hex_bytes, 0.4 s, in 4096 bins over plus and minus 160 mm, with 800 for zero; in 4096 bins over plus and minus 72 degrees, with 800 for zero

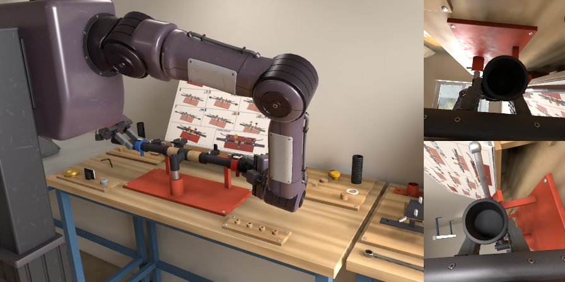R 76 434 1045, -41 7 91, -7 99 -11, 36. L -289 432 1293, 71 53 -47, 56 0 83, 36. Base. Camera 545, -2 32 95, 100 5 0

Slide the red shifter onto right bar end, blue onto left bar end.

8058027FD800800800922807806804800800800899800800800
